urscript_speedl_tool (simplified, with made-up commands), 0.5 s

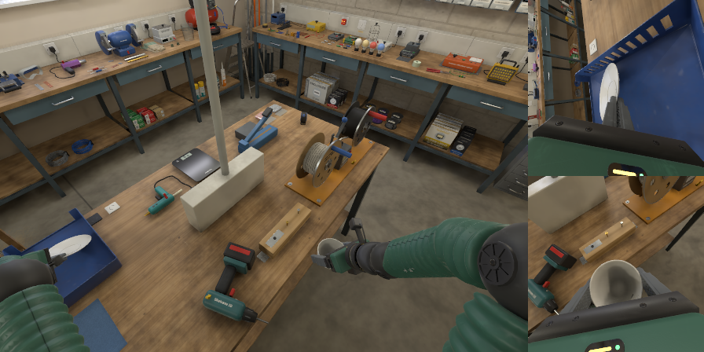R 198 711 376, -24 83 50, 91 0 43, 86. L -700 821 413, -24 71 66, 24 71 -67, 3. Base. Head 0 45. Camera 867, 0 71 70, 100 0 0

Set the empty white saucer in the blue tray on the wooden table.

right: speedl(in_tool([0.000, 0.000, 0.000, 0.00, 0.00, 0.00]), a=5)
right: rq_move(79)
left: speedl(in_tool([-0.001, 0.016, 0.015, 0.00, 0.00, 0.00]), a=5)
left: rq_move(255)
set_base([0.000, 0.000, 0.000])
set_head([0.00, 0.00])
